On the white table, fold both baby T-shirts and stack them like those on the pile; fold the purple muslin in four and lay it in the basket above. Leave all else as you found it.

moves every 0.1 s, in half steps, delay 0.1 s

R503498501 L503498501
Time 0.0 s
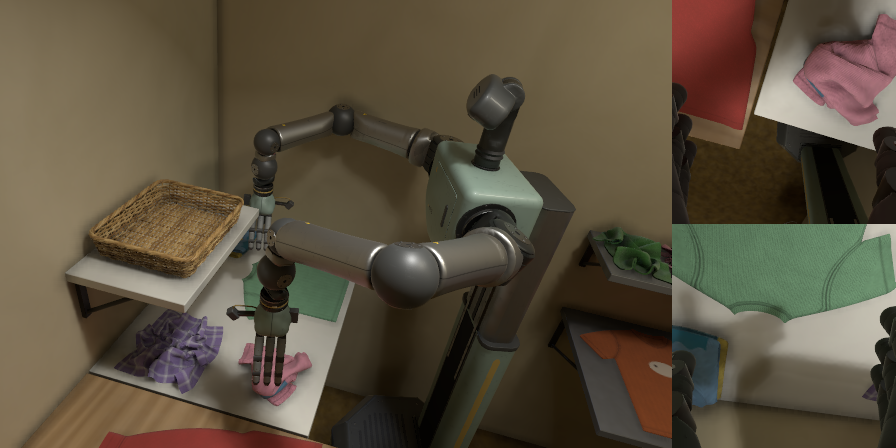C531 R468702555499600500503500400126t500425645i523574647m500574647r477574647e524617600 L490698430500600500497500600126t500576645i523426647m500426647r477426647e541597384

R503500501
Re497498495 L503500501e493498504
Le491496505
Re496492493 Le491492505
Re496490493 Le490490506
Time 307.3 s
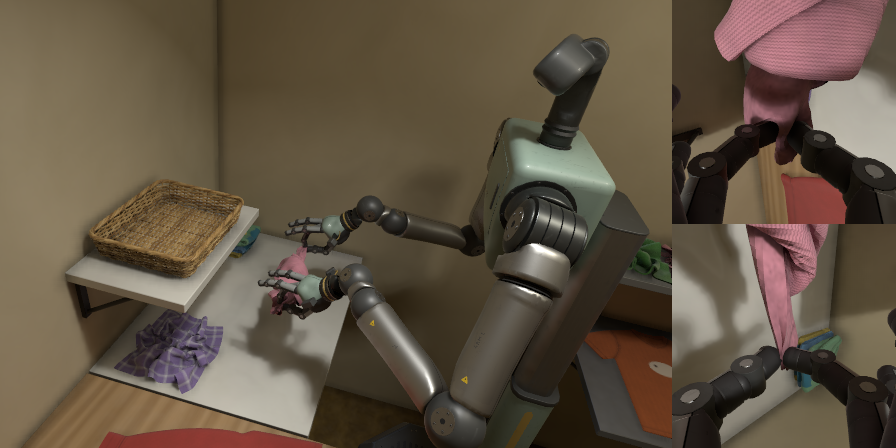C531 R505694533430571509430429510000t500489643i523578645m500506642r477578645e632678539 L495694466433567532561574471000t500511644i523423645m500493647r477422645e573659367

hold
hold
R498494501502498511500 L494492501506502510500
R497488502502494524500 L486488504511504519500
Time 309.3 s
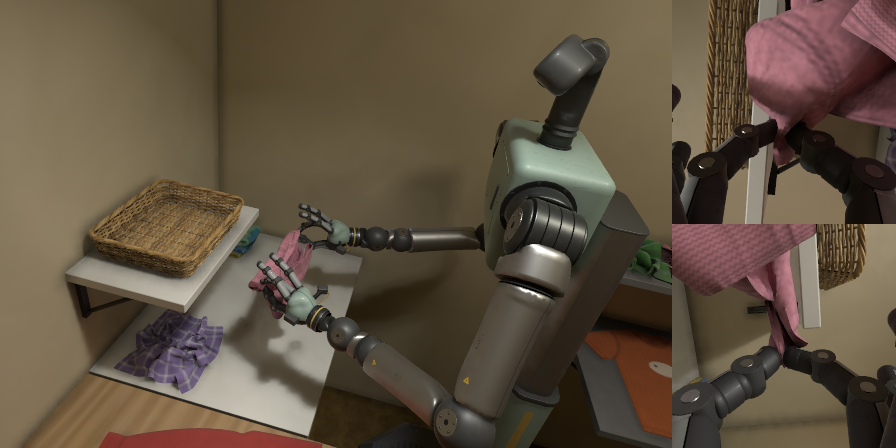C531 R499684535401494491506400501000t500489643i523578645m500506643r477578645e647677544 L482683468417494555495600503000t500510643i523423645m500492647r477422645e577661367

R498490504497494527500 L497490502516506523500
R498490501499492526500 L496490500515506522500e491512528
R500492500500494516500 L500494500508502514500
R503496501500498507500 L502496499503500505500
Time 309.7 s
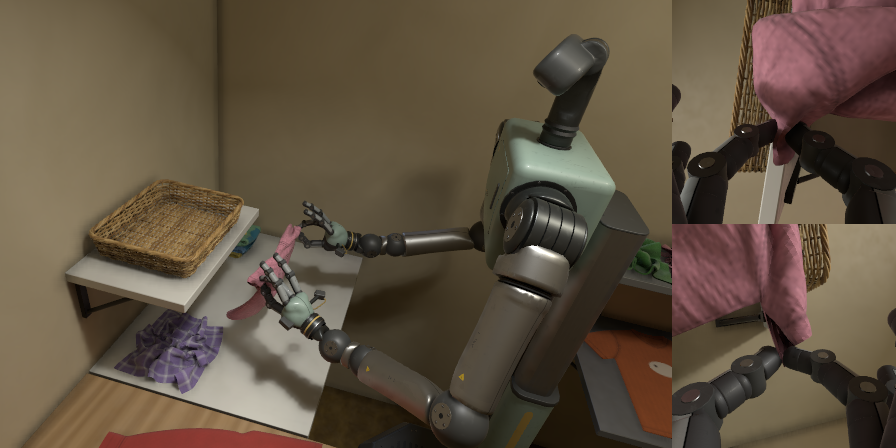C531 R498681535404475486524403503000t500489643i523578645m500506643r477578645e643677545 L481681468421475557480597515000t500510643i523423645m500492647r477422645e577664372

L504498500501500502500
hold
R502498499
hold
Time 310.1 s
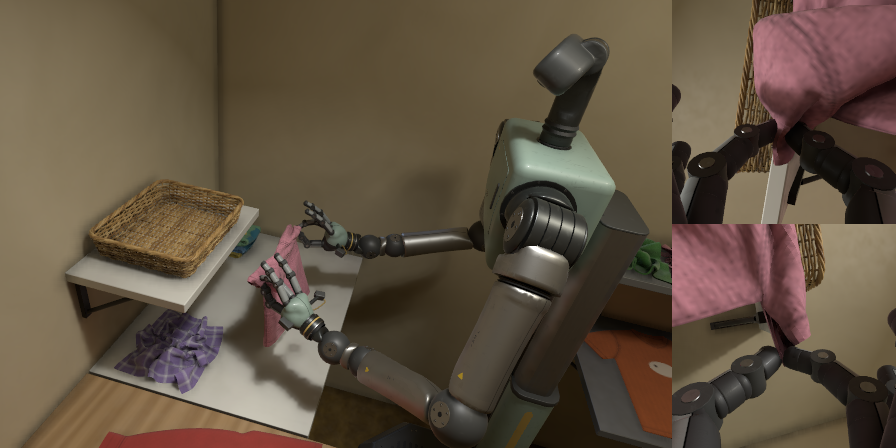C531 R498681535404474486526403503000t500489643i523578645m500506643r477578645e643677545 L481681468422474556478596515000t500510643i523423645m500492647r477422645e577665373

hold
hold
R502498499
hold
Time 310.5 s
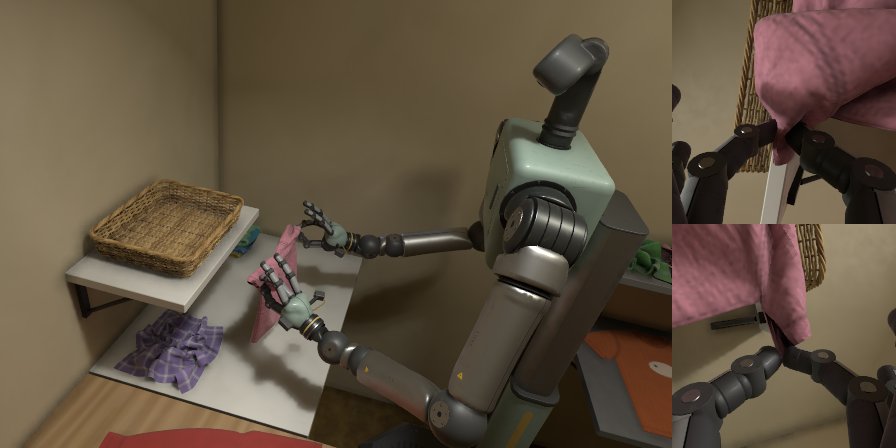C531 R498681535404474486526403503000t500489643i523578645m500506643r477578645e643677545 L481681468422474556479597515000t500510643i523423645m500492647r477422645e577665373

hold
hold
hold
hold
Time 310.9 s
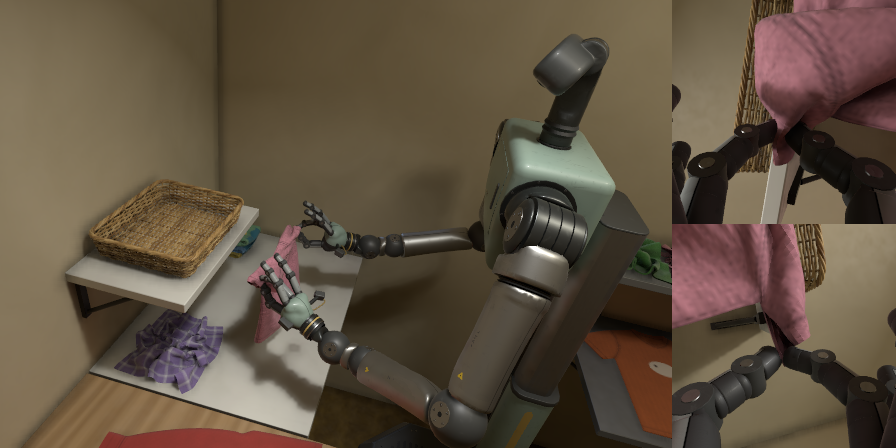C531 R498681535404474486526403503000t500489643i523578645m500506643r477578645e643677545 L481681468422474556479597515000t500510643i523423645m500492647r477422645e577665373

hold
hold
hold
hold
